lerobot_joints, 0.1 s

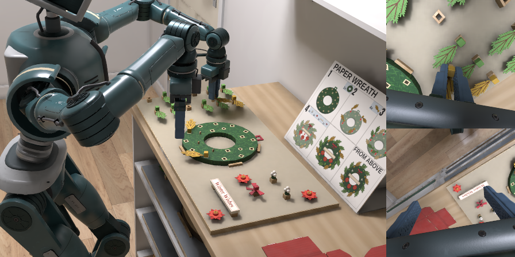R joints 127 57 -97 114 -62 103 -120, 363 -235 1149, 0 0 -100, 0 100 0, 110. L joints 99 61 -108 95 92 -80 -4, 471 359 925, -1 3 -100, 60 80 2, 12. Torso joints 396. Base. Camera 373 -1370 1778, 2 87 -50, 100 0 3
{"right_j1.pos": 126.8, "right_j2.pos": 56.6, "right_j3.pos": -97.4, "right_j4.pos": 114.4, "right_j5.pos": -61.6, "right_j6.pos": 102.8, "right_j7.pos": -120.2, "right_grip.pos": 100, "left_j1.pos": 98.6, "left_j2.pos": 61.4, "left_j3.pos": -108.5, "left_j4.pos": 94.5, "left_j5.pos": 92.2, "left_j6.pos": -80.5, "left_j7.pos": -4.4, "left_grip.pos": 11, "t1.pos": 396.5, "forward.pos": 0.0, "left.pos": 0.0, "turn_left.pos": 0.0}

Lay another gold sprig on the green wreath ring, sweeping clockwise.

{"right_j1.pos": 126.9, "right_j2.pos": 56.6, "right_j3.pos": -97.3, "right_j4.pos": 114.4, "right_j5.pos": -61.6, "right_j6.pos": 102.8, "right_j7.pos": -120.3, "right_grip.pos": 100, "left_j1.pos": 96.7, "left_j2.pos": 52.9, "left_j3.pos": -106.5, "left_j4.pos": 90.8, "left_j5.pos": 93.6, "left_j6.pos": -80.0, "left_j7.pos": 13.8, "left_grip.pos": 10, "t1.pos": 396.4, "forward.pos": -0.1, "left.pos": 0.0, "turn_left.pos": 0.0}
